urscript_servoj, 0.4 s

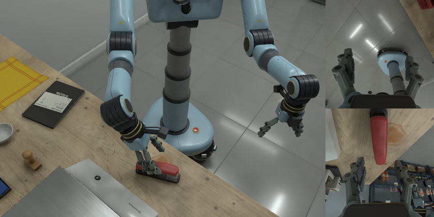R joints 60 4 43 29 -92 113, 689 -184 94, 17 44 -88, -92 38 1, 66. L joints 50 0 60 0 -110 0, 614 242 57, 0 0 -100, 0 -100 0, 104. Torso joints 508. Camera 1126 -226 854, -64 8 -76, 12 99 0
servoj([1.0440, 0.0740, 0.7573, 0.5079, -1.6100, 1.9685]) # right
rq_move(94) # right
servoj([0.8782, 0.0005, 1.0517, 0.0000, -1.9124, -0.0003]) # left
rq_move(0) # left
set_torso([0.508])

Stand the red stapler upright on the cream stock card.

servoj([1.0453, 0.0744, 0.7857, 0.5090, -1.6316, 1.9810]) # right
servoj([0.8871, 0.0006, 1.0669, 0.0002, -1.9317, -0.0003]) # left
set_torso([0.493])
